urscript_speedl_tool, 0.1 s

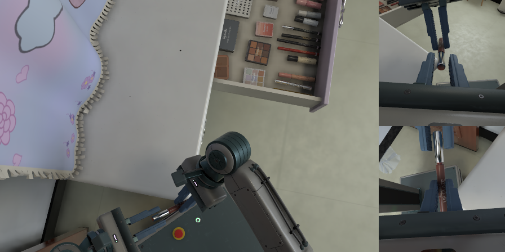R -17 829 -52, -44 74 -51, -51 26 82, 12. L -73 806 -81, 82 42 37, 43 -4 -90, 22. Camera 1657, 0 99 16, 100 0 0

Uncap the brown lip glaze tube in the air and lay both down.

speedl(in_tool([0.000, 0.000, 0.000, 0.00, 0.00, 0.00]), a=5) # right
rq_move(255) # right
speedl(in_tool([-0.002, -0.002, -0.006, 0.01, 0.03, 0.10]), a=5) # left
rq_move(205) # left
